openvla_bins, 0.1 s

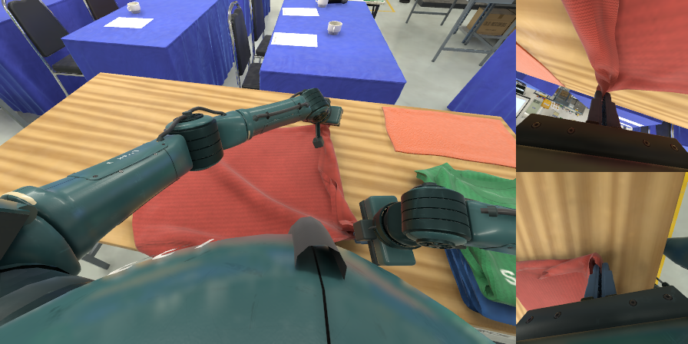R 221 140 445, 3 41 91, 1 91 -41, 3. L 227 -170 688, 46 -4 89, -87 -24 44, 4. Base. Head 12 52. Camera 1299, 0 -62 -79

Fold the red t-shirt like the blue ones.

130 134 133 130 131 128 0 132 134 133 127 128 128 0 128 128 128 128 128
